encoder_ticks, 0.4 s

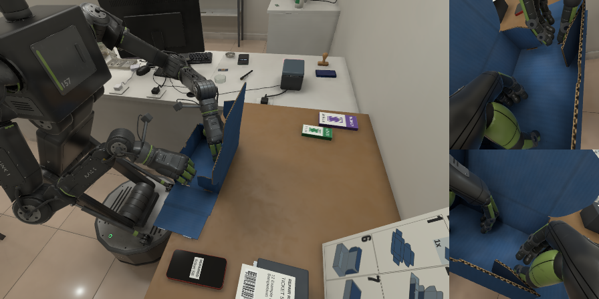R joints 9 21 -26 122 9 -74 45, 453 -107 48, 15 29 -94, 99 -8 14, 6, tips 15 36 125, 21 57 125, 4 57 125, -13 58 121, -27 59 109. L joints 45 23 -56 88 56 -62 -9, 503 18 16, -3 -2 -100, -55 84 0, 55, tips 15 -11 124, 21 -80 125, 4 -81 124, -13 -83 122, -27 -85 109. Torso joints 424. Base. Camera 708 -509 609, -20 67 -72, 97 24 -6
2149,2289,1753,3438,2147,1208,2561,6,15,36,125,21,57,125,4,57,125,-13,58,121,-27,59,109,2565,2308,1414,3044,2684,1343,1951,55,15,-11,124,21,-80,125,4,-81,124,-13,-83,122,-27,-85,109,424,0,0,2048

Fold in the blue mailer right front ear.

2069,2376,1816,3482,2170,1321,2548,8,15,34,125,21,58,125,4,59,125,-13,59,121,-27,61,109,2556,2306,1406,3029,2680,1344,1947,54,15,-12,124,21,-81,125,4,-82,125,-13,-83,122,-27,-85,109,423,0,0,2048
